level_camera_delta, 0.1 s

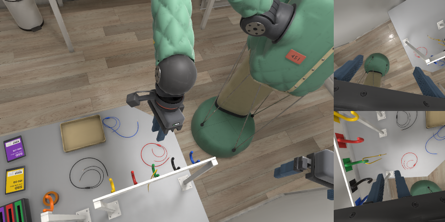R 48 564 212, -9 96 -28, -40 22 89, 24. L 356 434 63, 0 100 0, -94 0 35, 110. Camera 977, 11 89 44, 99 -13 0

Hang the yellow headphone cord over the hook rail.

R495514477496507499500 L499500500
